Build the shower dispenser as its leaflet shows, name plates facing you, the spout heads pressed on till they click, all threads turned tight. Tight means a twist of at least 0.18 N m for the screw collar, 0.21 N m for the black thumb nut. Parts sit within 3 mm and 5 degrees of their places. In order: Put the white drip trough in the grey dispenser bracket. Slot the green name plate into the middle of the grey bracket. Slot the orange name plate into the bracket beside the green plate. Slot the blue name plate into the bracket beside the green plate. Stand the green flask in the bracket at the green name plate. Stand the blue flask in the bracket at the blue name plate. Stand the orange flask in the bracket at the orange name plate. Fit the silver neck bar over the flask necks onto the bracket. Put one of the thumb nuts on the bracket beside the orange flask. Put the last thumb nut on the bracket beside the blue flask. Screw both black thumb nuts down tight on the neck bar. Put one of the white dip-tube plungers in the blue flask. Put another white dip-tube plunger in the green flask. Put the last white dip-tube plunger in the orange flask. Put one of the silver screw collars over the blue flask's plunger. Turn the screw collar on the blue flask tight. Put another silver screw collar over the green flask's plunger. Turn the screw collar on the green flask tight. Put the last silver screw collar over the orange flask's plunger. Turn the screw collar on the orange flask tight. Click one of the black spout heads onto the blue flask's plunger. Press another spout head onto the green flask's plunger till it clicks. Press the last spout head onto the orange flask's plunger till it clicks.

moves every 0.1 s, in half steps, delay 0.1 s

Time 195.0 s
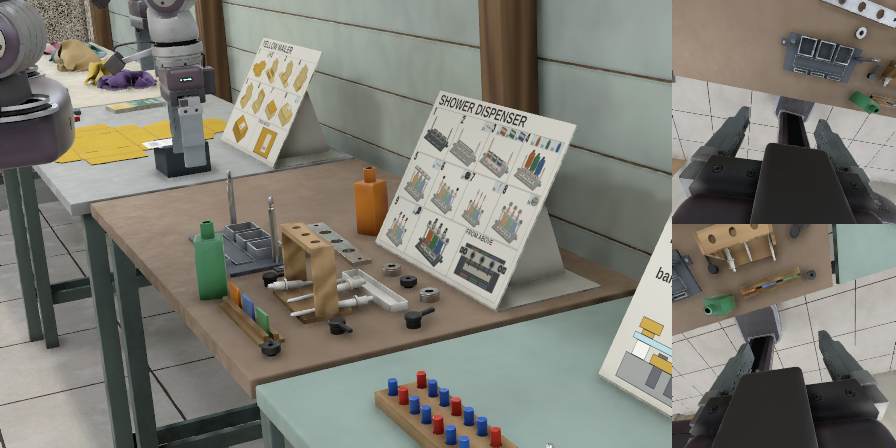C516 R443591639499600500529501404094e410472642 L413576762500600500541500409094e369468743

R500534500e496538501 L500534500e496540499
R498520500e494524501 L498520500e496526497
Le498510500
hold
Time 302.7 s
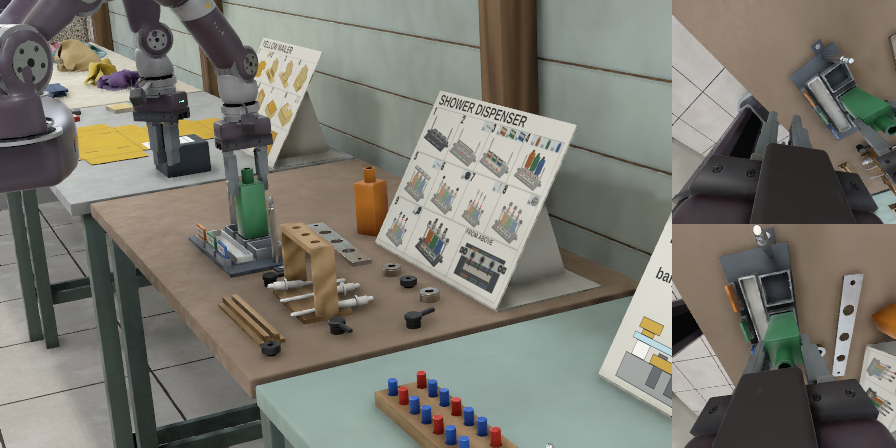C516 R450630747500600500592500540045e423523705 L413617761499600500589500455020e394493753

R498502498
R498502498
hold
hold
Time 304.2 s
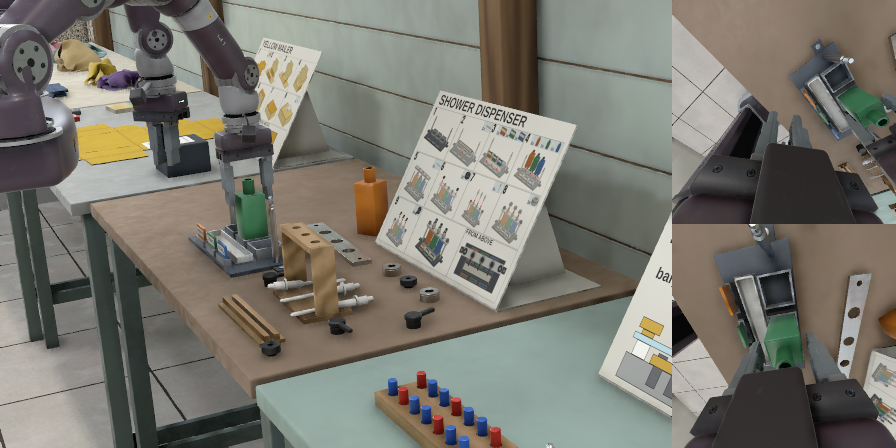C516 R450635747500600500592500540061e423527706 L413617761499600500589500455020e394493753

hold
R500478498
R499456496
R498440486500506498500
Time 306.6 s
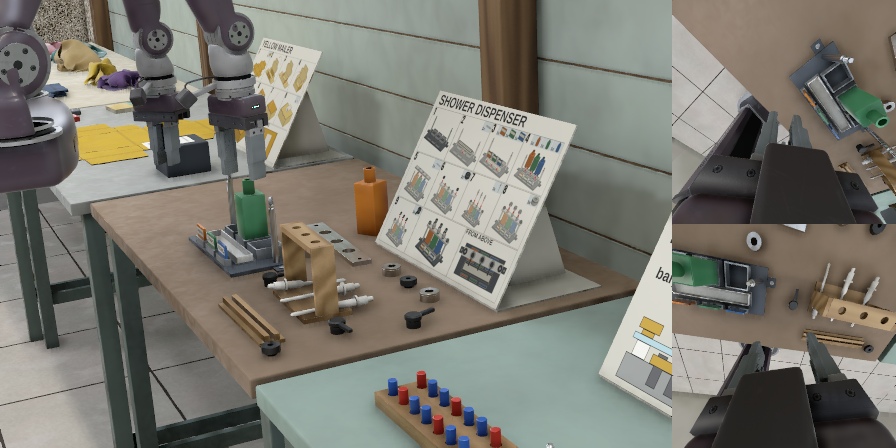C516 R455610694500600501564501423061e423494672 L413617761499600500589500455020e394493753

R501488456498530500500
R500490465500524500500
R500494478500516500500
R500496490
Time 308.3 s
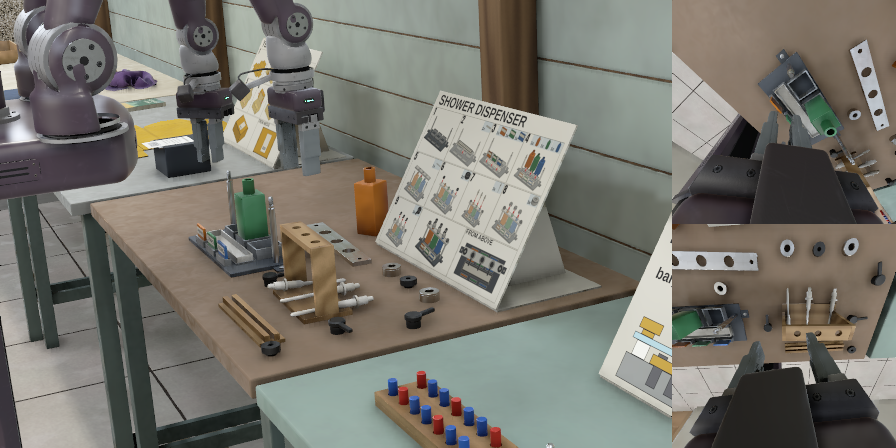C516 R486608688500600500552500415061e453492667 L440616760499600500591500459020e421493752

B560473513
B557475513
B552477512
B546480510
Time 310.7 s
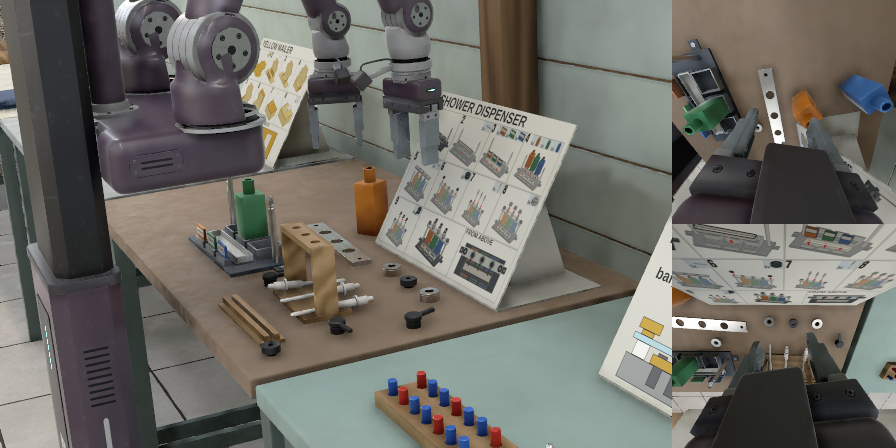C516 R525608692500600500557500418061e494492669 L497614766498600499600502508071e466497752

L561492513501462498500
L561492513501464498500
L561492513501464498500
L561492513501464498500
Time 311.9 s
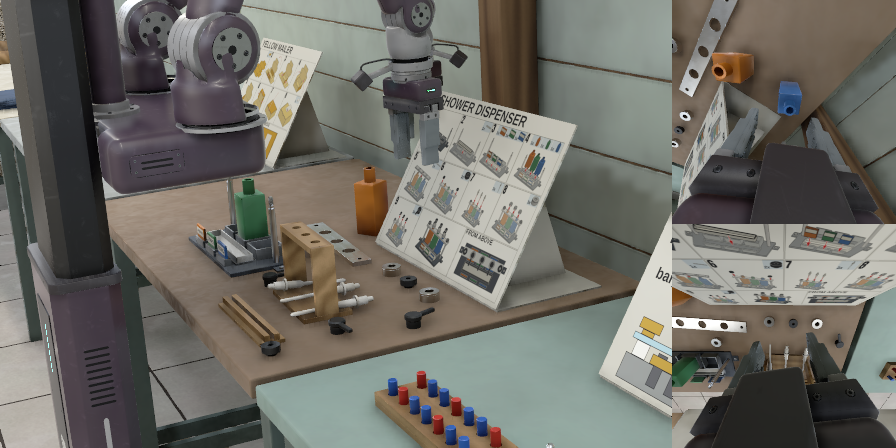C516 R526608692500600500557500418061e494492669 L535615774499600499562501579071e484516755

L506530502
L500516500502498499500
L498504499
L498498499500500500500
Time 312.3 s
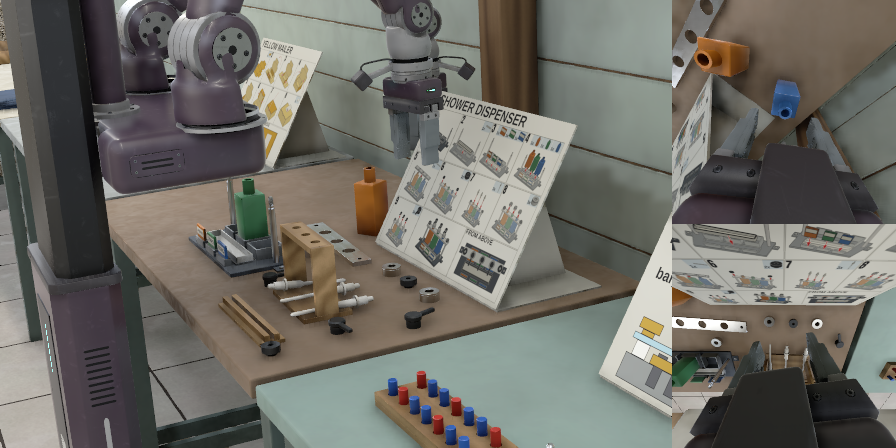C516 R525608692500600500557500418061e494492669 L536620775499600500558500581071e485519755

hold
hold
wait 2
L497498497
hold
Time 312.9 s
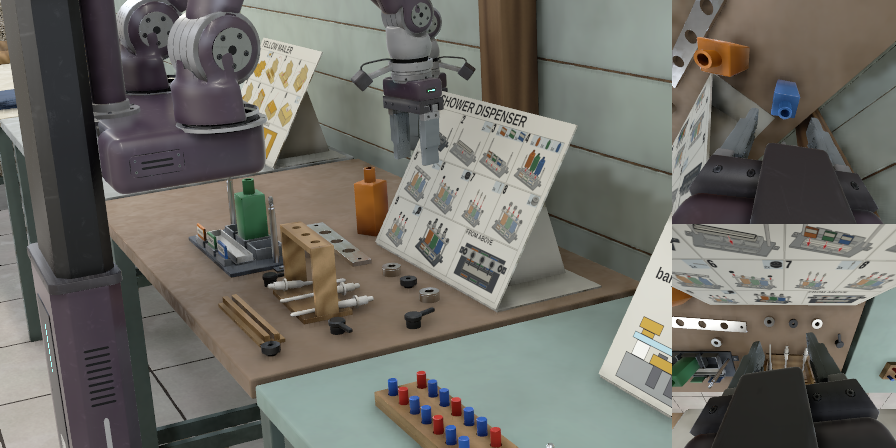C516 R526608692500600500557500418061e494492669 L536620775499600500558501581071e485519755

hold
hold
L498512501
L498526501500498500500
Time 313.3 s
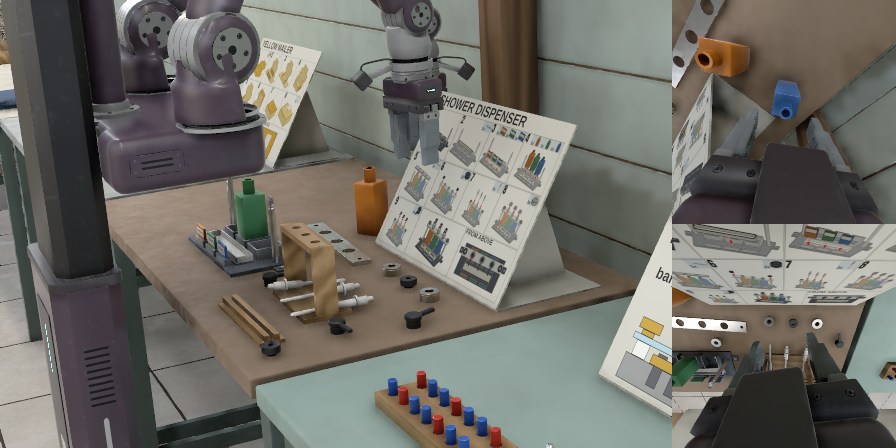C516 R526608692500600500557500418061e494492669 L536621775499600500558501581071e485520755

L499538502
L499544502
L498546501
L496542499
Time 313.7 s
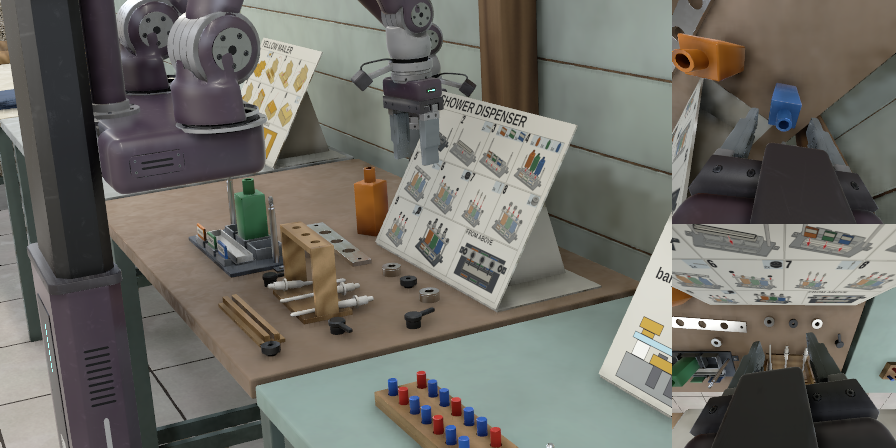C516 R526608692500600500557500418061e494492669 L536630775499600500558501582071e487527757

L498532499
L498522499
L498510499
hold
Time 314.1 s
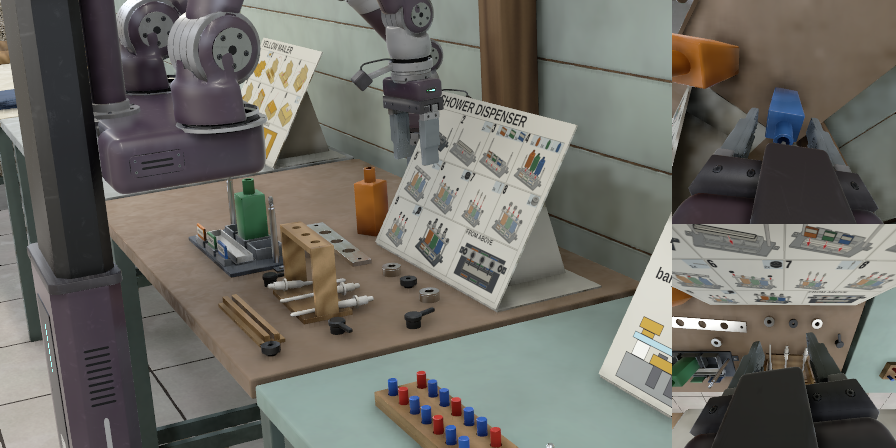C516 R526608692500600500557500418061e494492669 L535636775499600500558501582071e488531757

hold
L499498498500500500460
L499498498500500500460
L498498499501500498460
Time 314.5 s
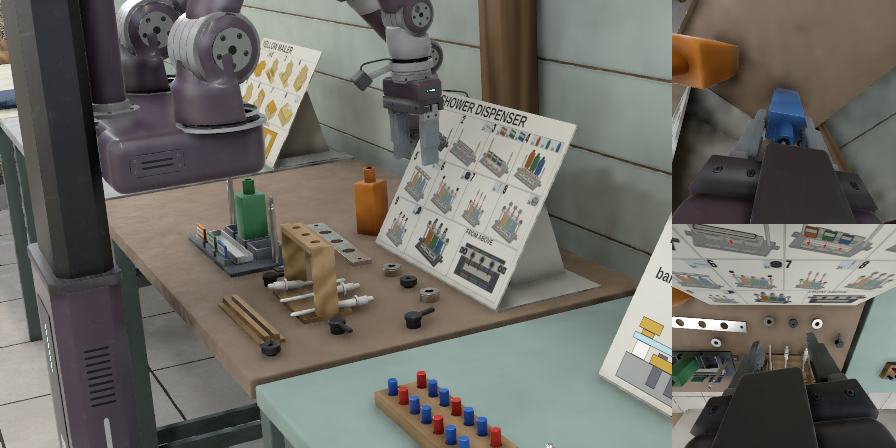C516 R526608692500600500557500418061e494492669 L536636775499600500558501582046e488531757

L498498499501500498490
L498488499500500500490
L498470499500500500490
L498456499
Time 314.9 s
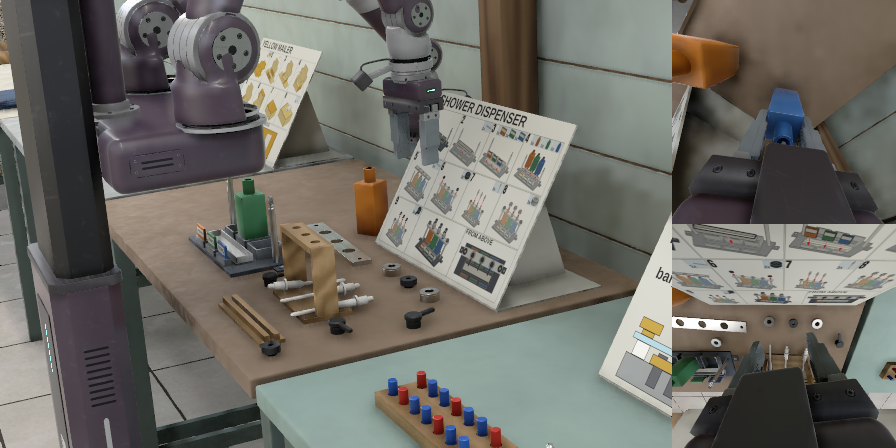C516 R526608692500600500557500418061e494492669 L536633775500600500558500582046e488528757

L498456499
L499468498
L499484498
hold
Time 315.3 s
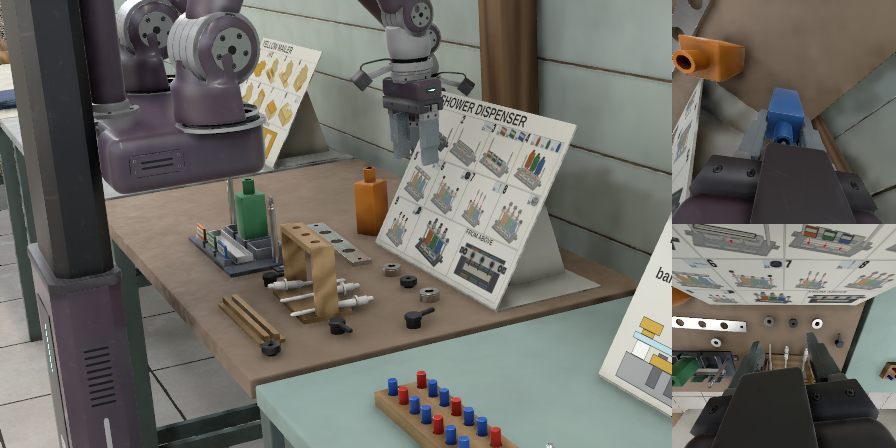C516 R525608692500600500557500418061e494492669 L535627775500600500558500582046e486524756

hold
hold
L478496504
L454496508500498500500
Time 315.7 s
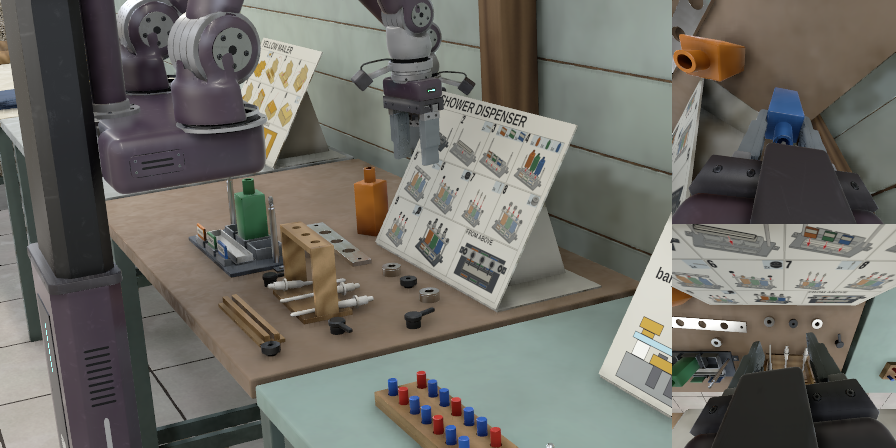C516 R526608692500600500557500418061e494492669 L534627776500600500558500582046e486523756

L425494510499496502500
L406494511499496502500
L393494512499496502500
L387494510499496502500
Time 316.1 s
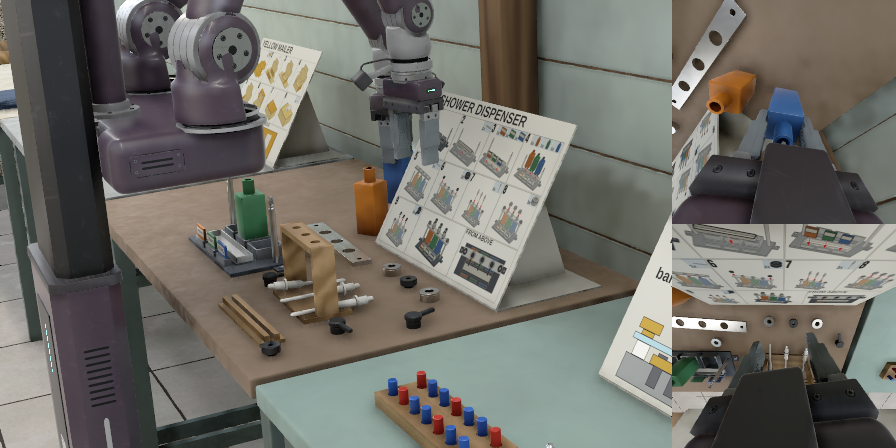C516 R525608692500600500557500418061e494492669 L519626778500600500556500583046e480516758

L393494506499496502500
L404494503499496502500
L425494500499496502500
L451496499
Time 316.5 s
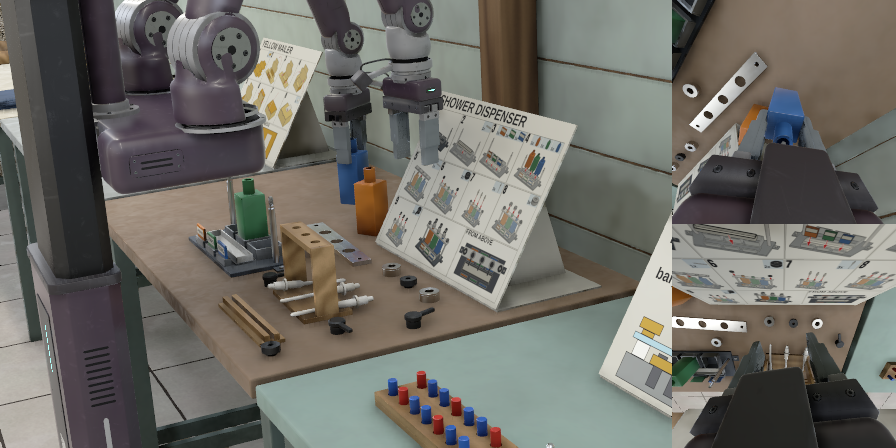C516 R525608692500600500557500418061e494492669 L496625779500600499553501585046e469506762

L475498499
hold
hold
hold
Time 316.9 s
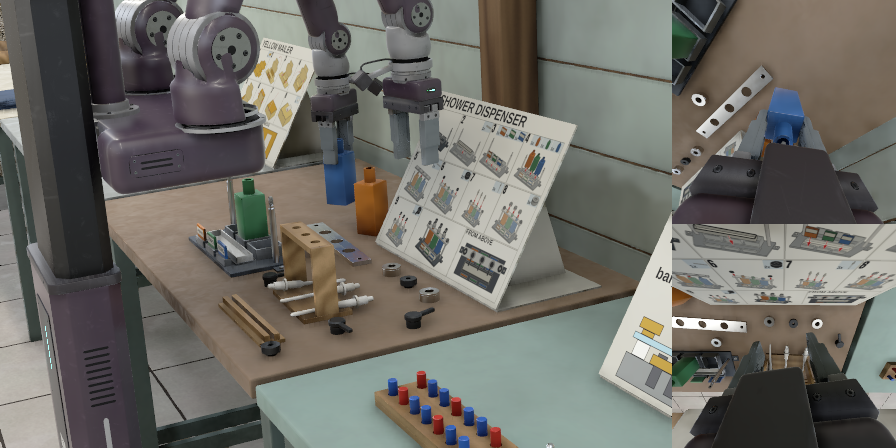C516 R526608692500600500557500418061e494492669 L493625779499600499553501585046e467505762

hold
hold
B496500500
B484499500
B471497500
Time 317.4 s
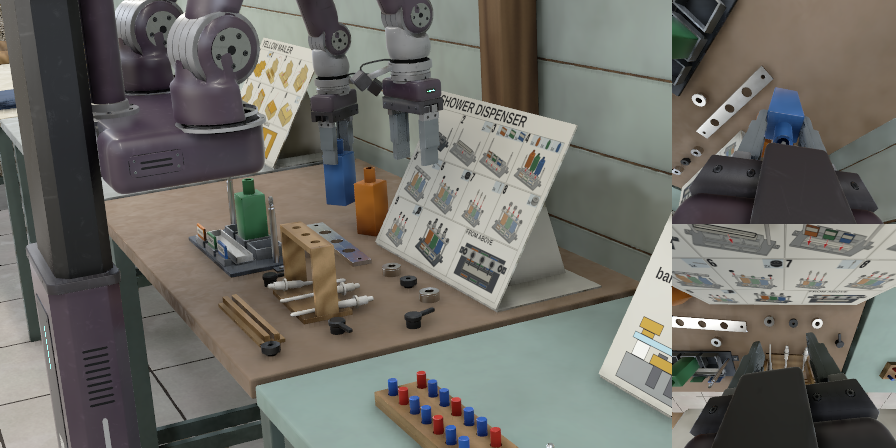C516 R524608691499600500557500418061e491492668 L492626779499600499553502585046e465505761

B465497499
B471498499
B485499500
hold
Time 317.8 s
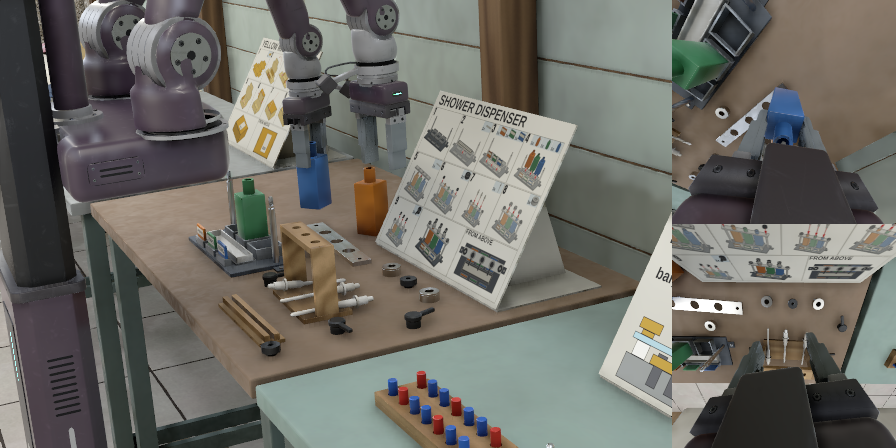C516 R511607684501600501557500418061e481492662 L479624772500600500553500585046e455505756

hold
hold
hold
hold
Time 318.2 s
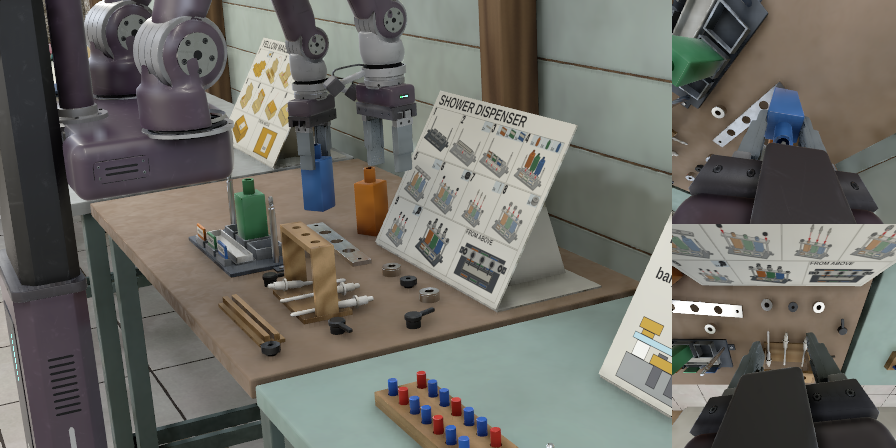C516 R514608686500600500557500418061e482492663 L482625773499600499553501585046e455505756

hold
hold
hold
hold
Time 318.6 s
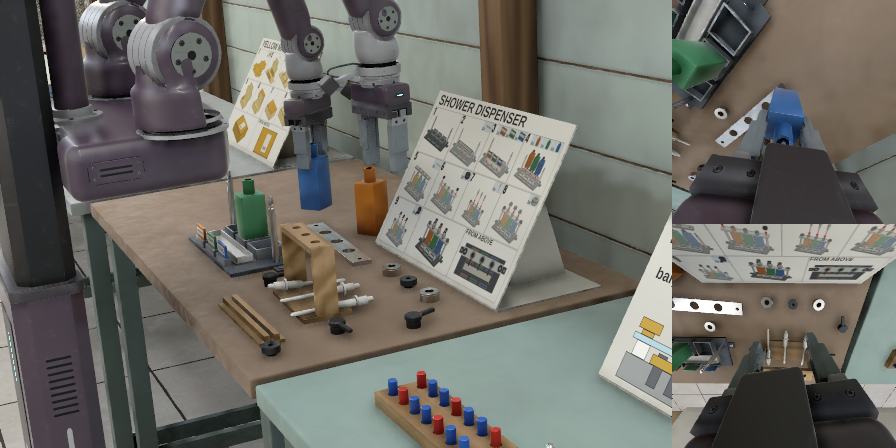C516 R513608685500600500557500418061e482492663 L481625773499600499553501585046e455505756

L488486482500504500500
L477472465500510500500
L468456443500516500500
L461446429500522500500
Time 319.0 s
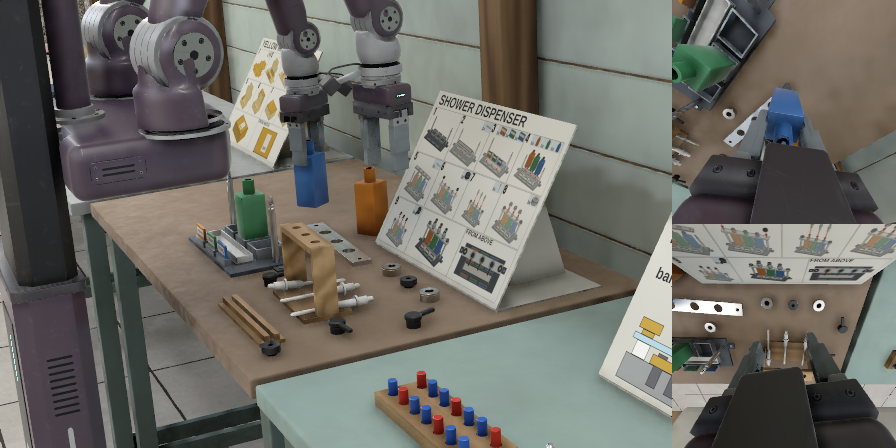C516 R513608685500600500557500418061e482492662 L478621768500600499557501582046e454502754

L456440419500524500500
L452438416498526501500
L453436414498526501500
L452440416498526501500
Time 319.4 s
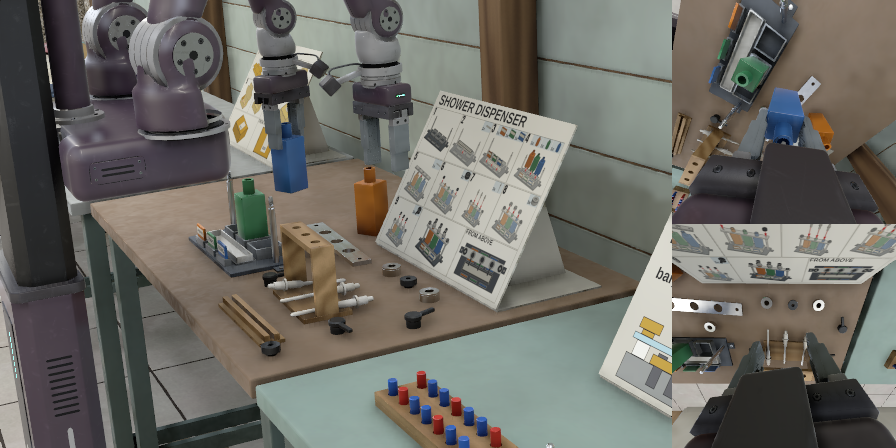C516 R513608685500600500557500418061e482492663 L468607749500600500572500569046e440487738

L450458412498526501500
L451484414498526501500
L464534436498526501500
L479580463498524501500
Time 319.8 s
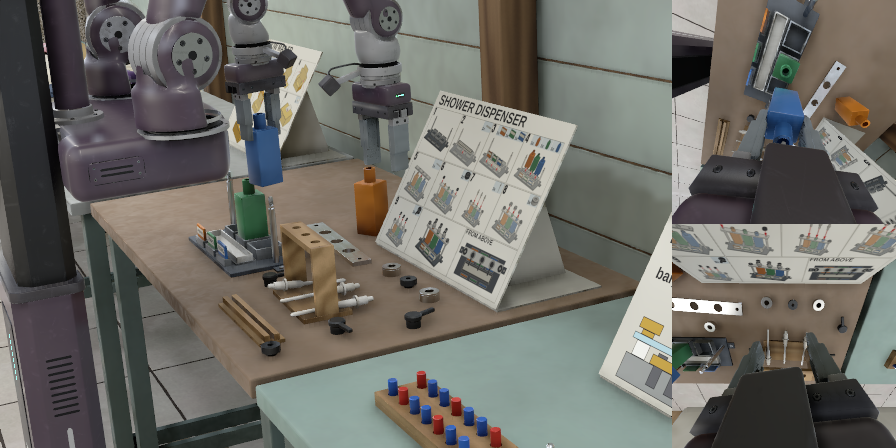C516 R513607685500600500557500418061e482492663 L459605733500600500584500554046e434483728

L492600485498524501500
L499594496500522500500
Re502500501 L498570499501514498500e538562504
L496544499501506498500
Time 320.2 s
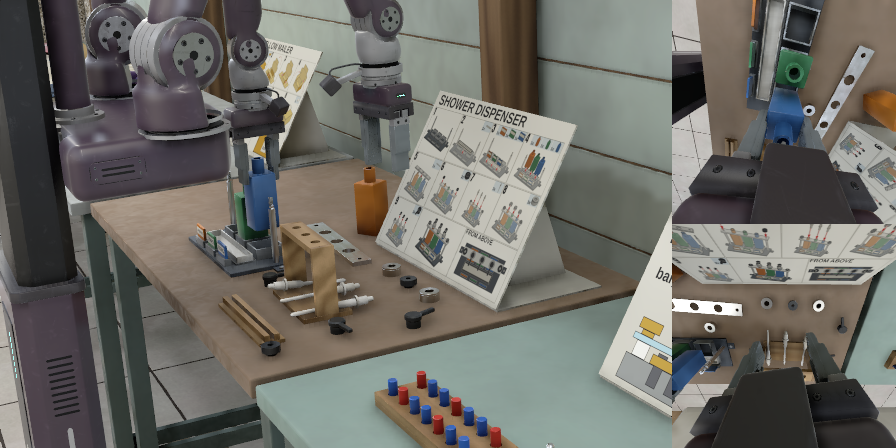C516 R514608685500600500557500418061e482492663 L458623731498600500591502541046e448494730

L496518499501502498500
L496504499
hold
hold
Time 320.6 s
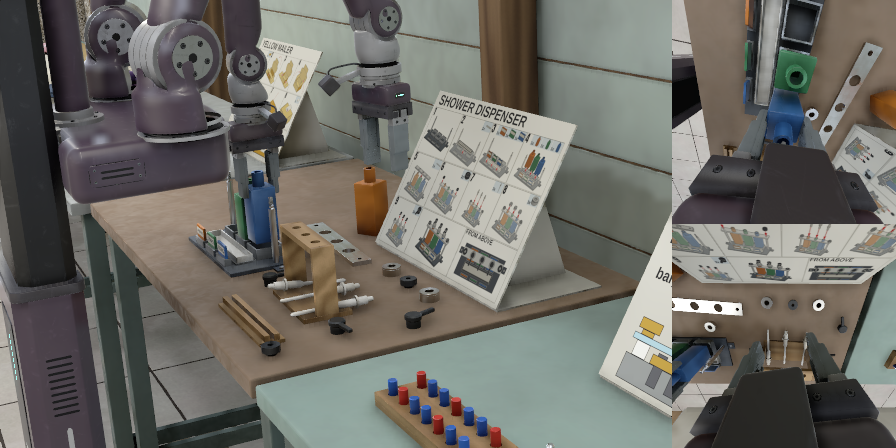C516 R513608685500600500557500418061e482492663 L458627731499600500592501540046e450500730

hold
L498498499
hold
hold
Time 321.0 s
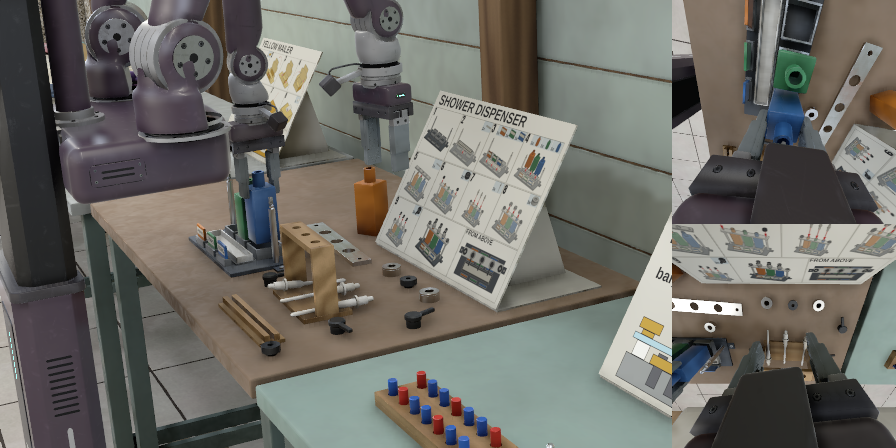C516 R513608685500600500557500418061e482492663 L458627731499600500592501540046e450500730

hold
hold
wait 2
L499502498500502500500
L501506496
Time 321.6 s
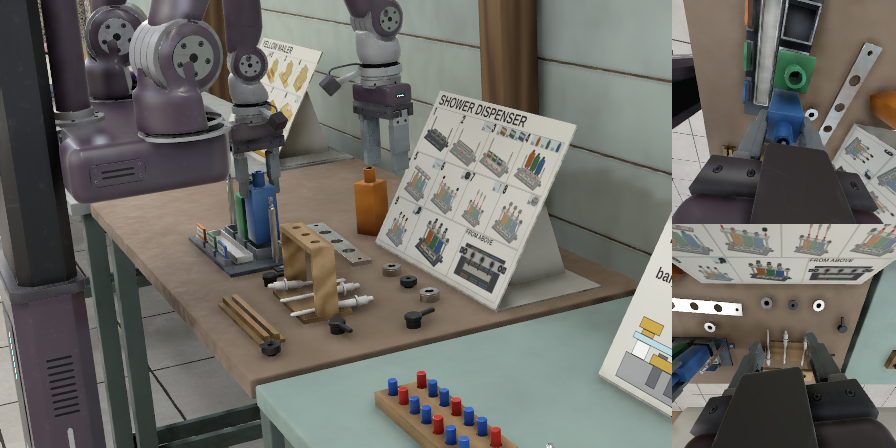C516 R513608685500600500557500418061e482492663 L458627731499600500592501540046e450500730

hold
L500502500
L498502499
L498502499
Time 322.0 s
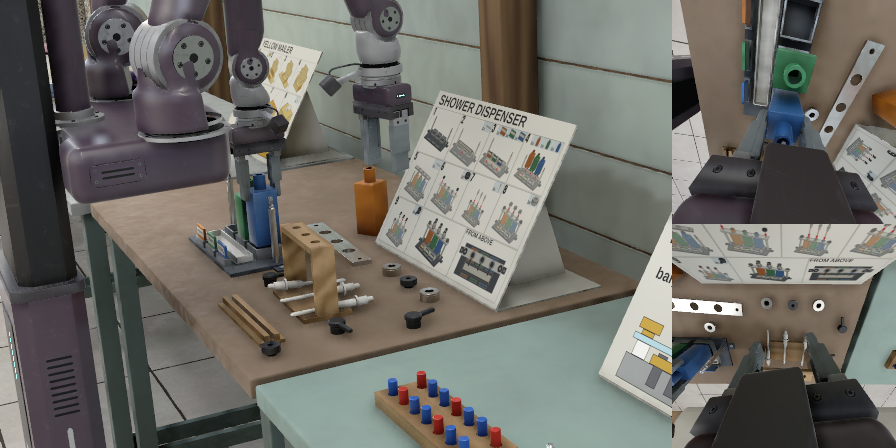C516 R513608685500600500557500418061e482492663 L458628731499600500592501539046e450502730

L498502499
L498504499
L498504499
L498502499
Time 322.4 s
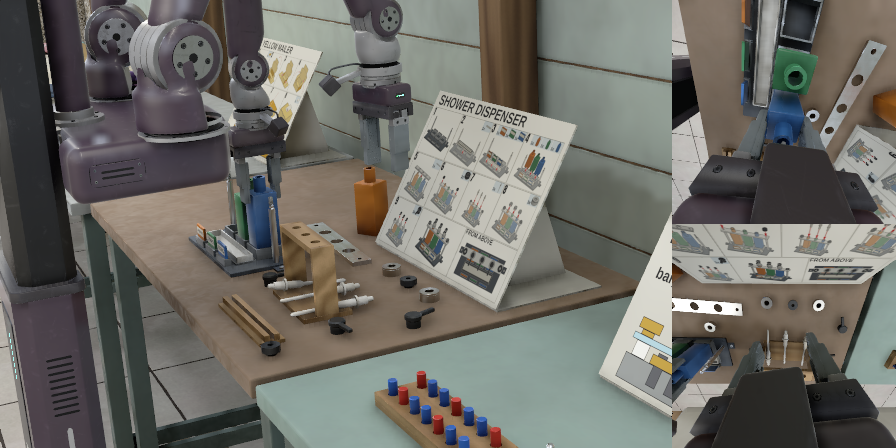C516 R513608685500600500557500418061e482492663 L458629731499600500592501539046e450503730

L498500499
hold
hold
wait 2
L499508498
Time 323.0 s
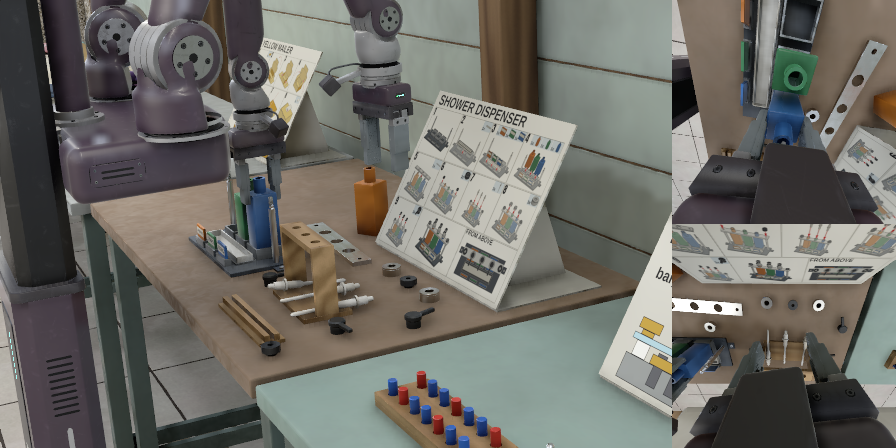C516 R513608685500600500557500418061e482492663 L458630731499600500592501539046e450503730

L498516499
L498518499
L500514500500500500516
L498508499
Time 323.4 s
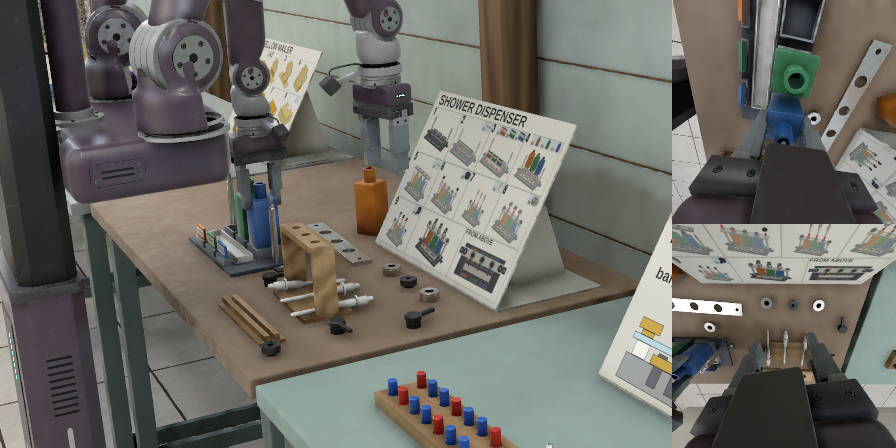C516 R513608685500600500557500418061e482492663 L458633731499600500592501539046e452507730

hold
hold
hold
hold
Re498500499 L498478499e508480500
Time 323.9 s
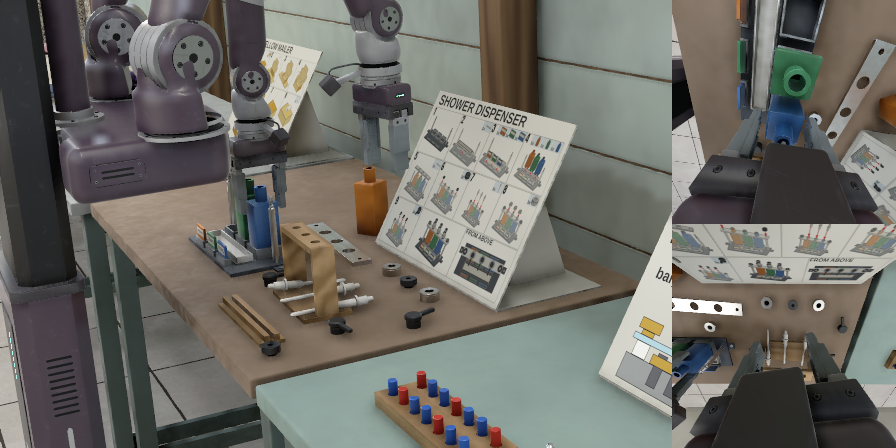C516 R513608685500600500557500418061e482492663 L458634731499600500592501539062e452507730

L499456502
L505440504500504500500
L511432507502508501500
L509442507502508501500
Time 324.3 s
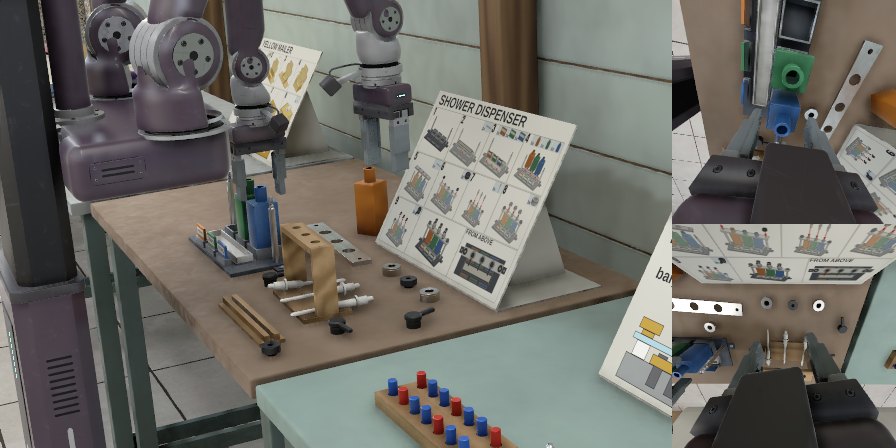C516 R513608685500600500557500418061e482492663 L459624732499600500593501537062e447496730

L503468503e561462511
Le581480514
Le578488511
Le545492508
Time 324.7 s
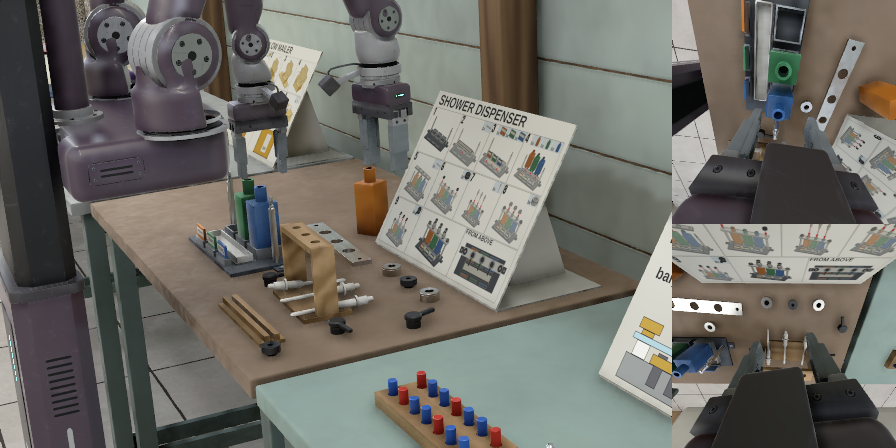C516 R513608685500600500557500418061e482492663 L460618732499600500594501535062e447493730

L498496499500502500508
L512492508500508500500
L531490517500514500500
L542490522498518499500
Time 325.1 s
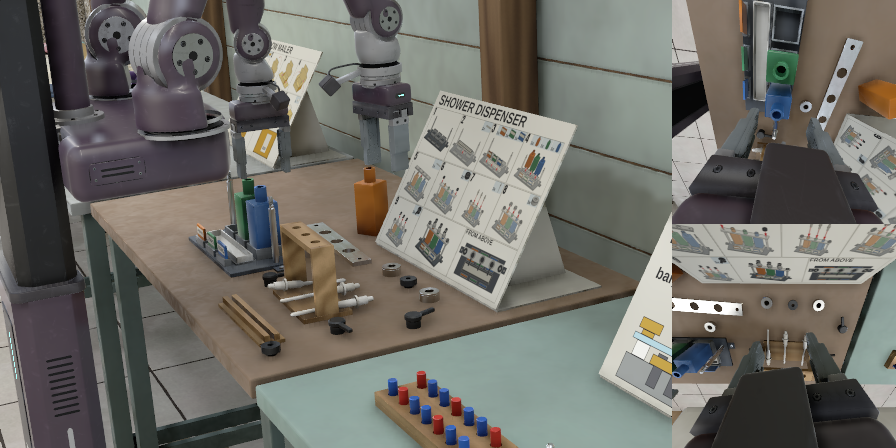C516 R513608685500600500557500418061e482492663 L461618733499600500595501532070e447492730

L543490526500520500500
L557494534500526500500
L575498545500532500500
L586502550501536498500
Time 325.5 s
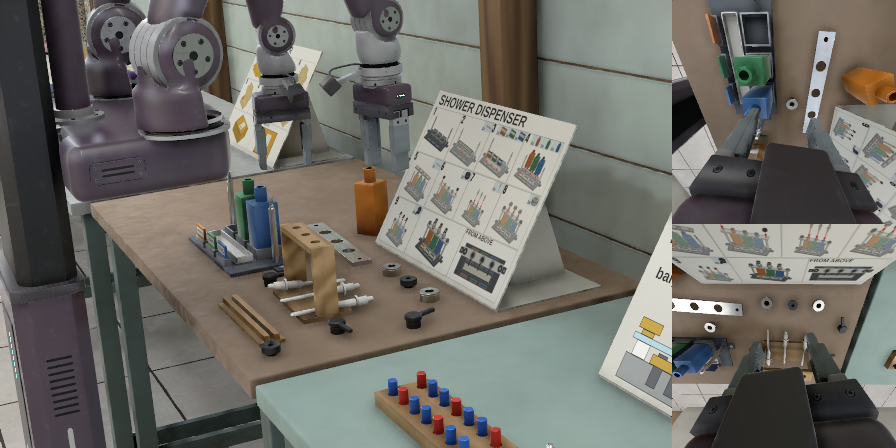C516 R513608685500600500557500418061e482492663 L474616740498600500599502514070e452494735

L588502551502538499500
L586502550502538499500
L586502550501536498500
L582502549501536498500
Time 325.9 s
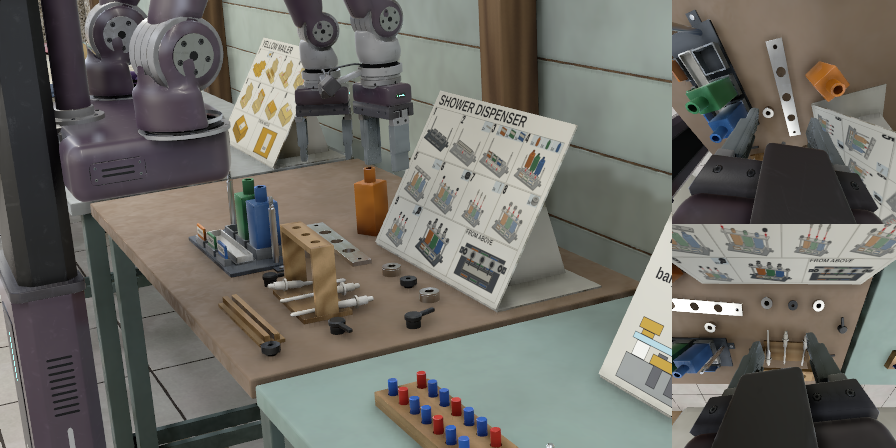C516 R513608685500600500557500418061e482492663 L493617751498600500599502486070e460501741

L575502545501532498500
L552510531501522498500
L529516516502516499500
L509512505502540499500
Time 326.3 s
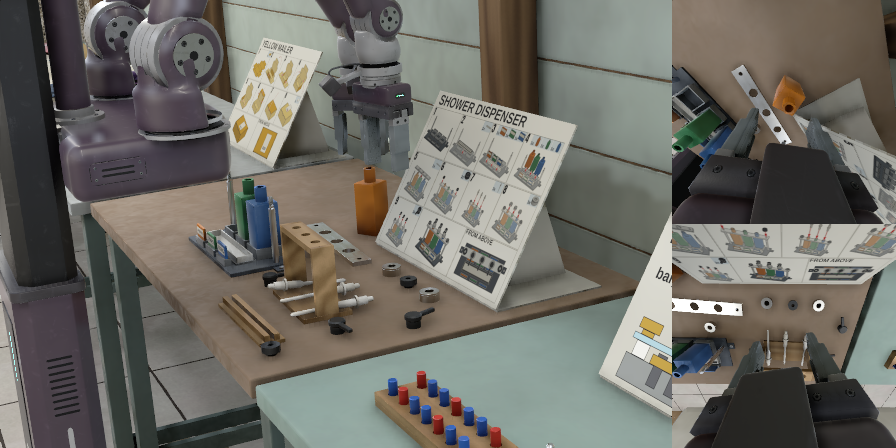C516 R513608685500600500557500418061e482492662 L506618759498600499595502468070e465507745

L501502498501578498500
L499498498501598498500
L498498499500602500500
L498498499500602500500
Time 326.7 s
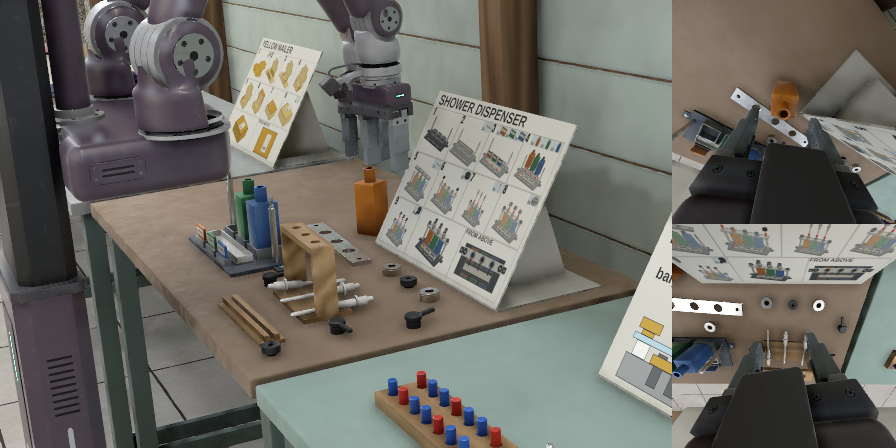C516 R513608685500600500557500418061e481492662 L507620760499600500569501427070e466509745

L500498500500602500500
L498498499500602500500
L498498499500604500500
L498498499500604500500
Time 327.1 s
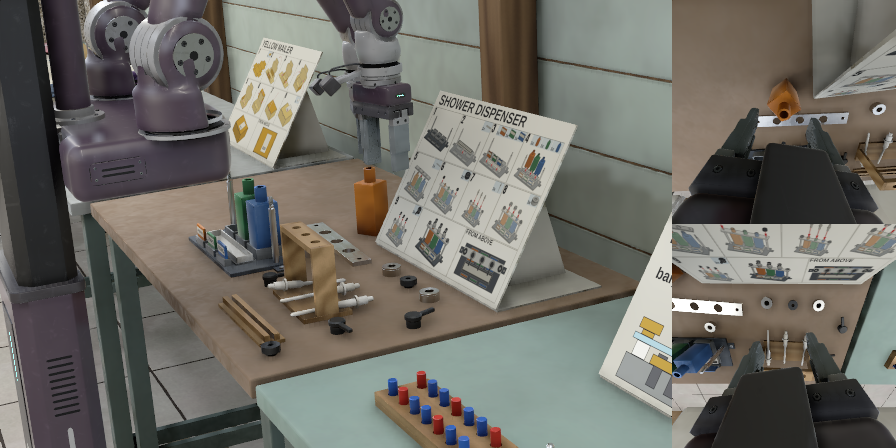C516 R513608685500600500557500418061e482492662 L508620760499600500490500400070e466509745

L498498499500598500500
L499500498500564500500
L499498498500524500500
L498498499
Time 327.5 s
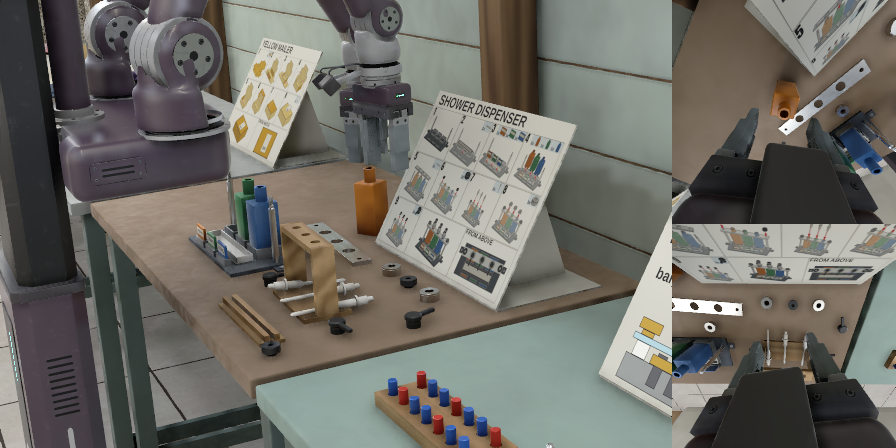C516 R513608685500600500557500418061e482492662 L508620760499600500439500421070e466509745

hold
hold
hold
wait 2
L499518498500498500500
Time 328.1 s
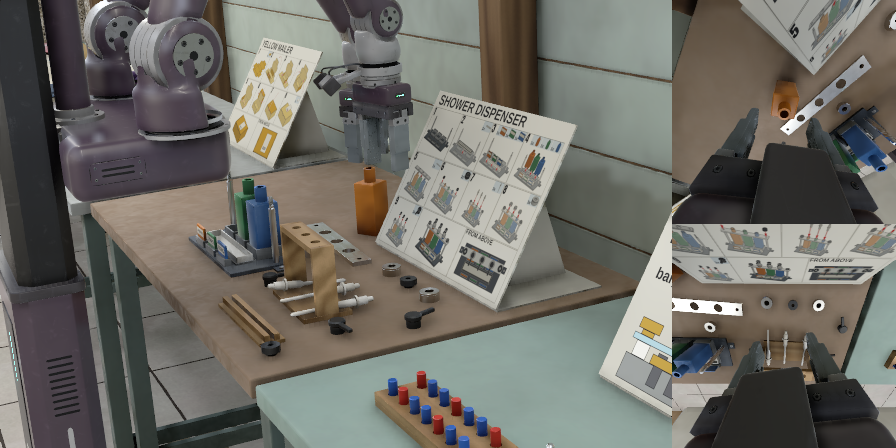C516 R513608685500600500557500418061e482492662 L508620760499600500438500422070e466509745

L497540497500496500500
L497554497
L498554499
L498548499
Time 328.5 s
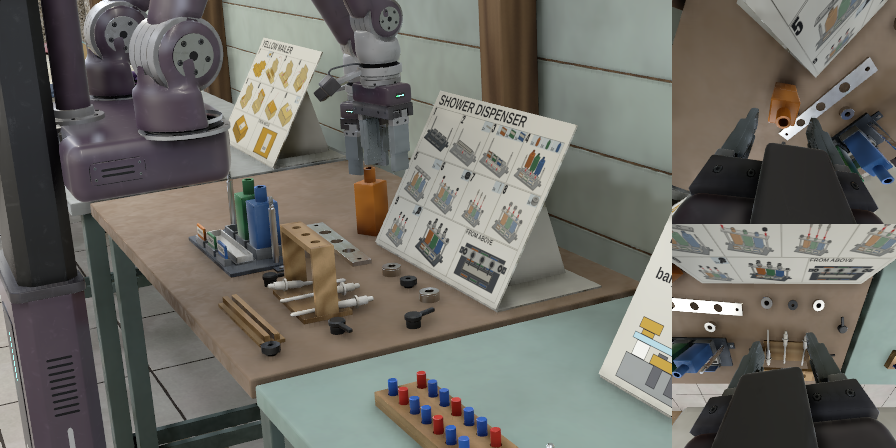C516 R513608685500600500557500418061e482492662 L507627760499600500439499421070e469514746

L498536499
L498518499
hold
hold
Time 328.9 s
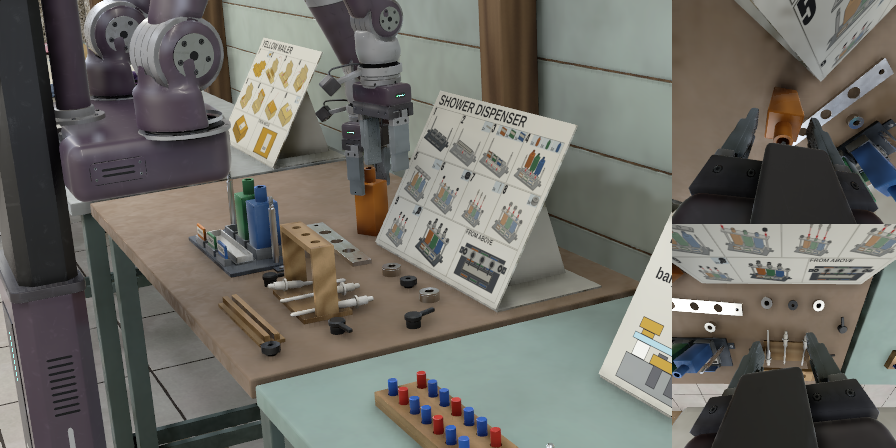C516 R513608685500600500557500418061e481492662 L507636760499600500439499421070e471520747

L498498499500498500460
L498498499500498500460
L498498499500500500460
L499498498500500500460
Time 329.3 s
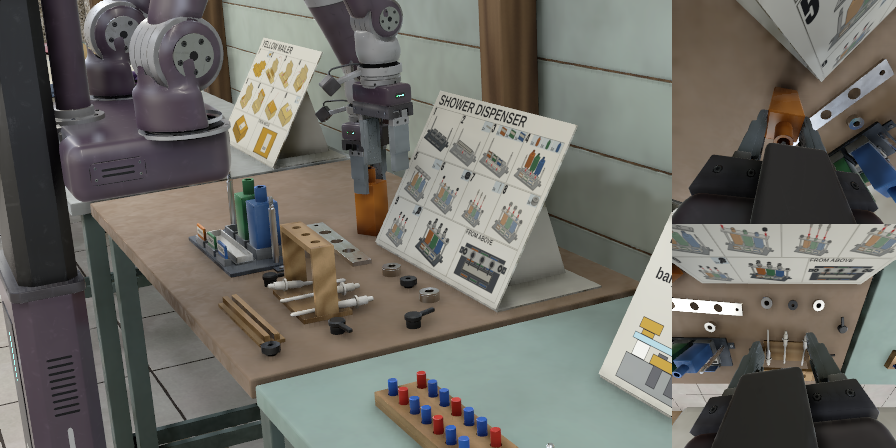C516 R513608685500600500557500418061e482492662 L507636760499600500439499420046e471520747

L499494498500500500490
L498478499500500500490
L498460499500500500490
L498456499
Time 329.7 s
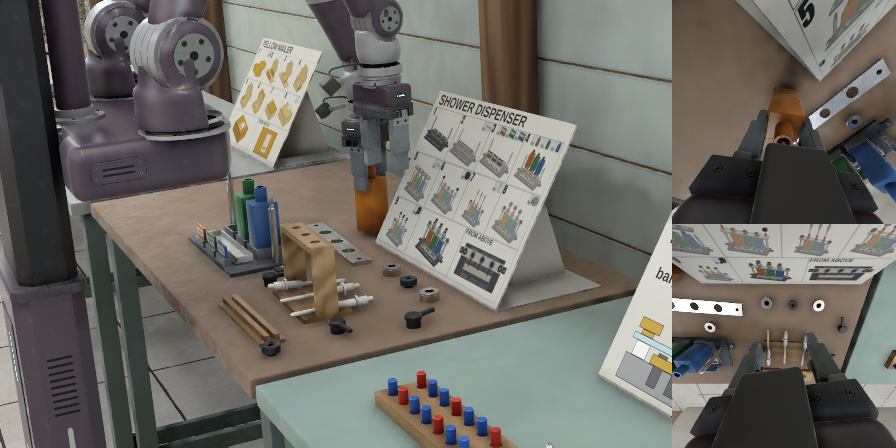C516 R513608685500600500557500418061e482492662 L507633760499600500439499420046e471519747

L499462498
L498476499
hold
hold
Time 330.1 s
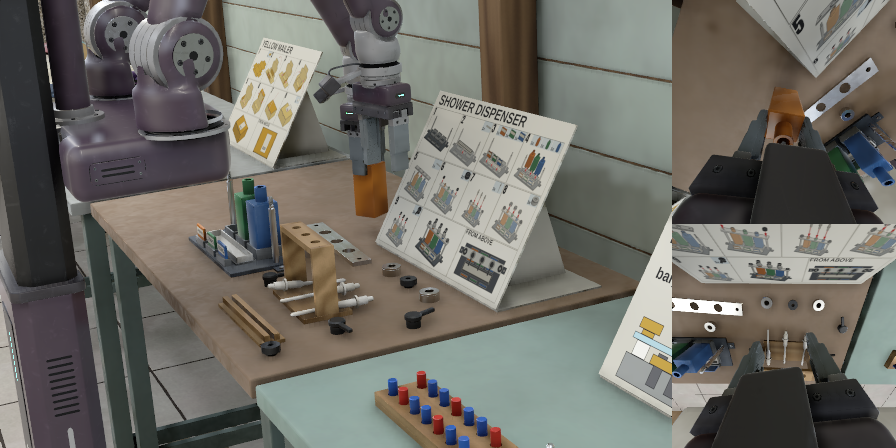C516 R513608685500600500557500418061e482492662 L507626760499600500440499420046e469513746

hold
L499498498
hold
hold
hold
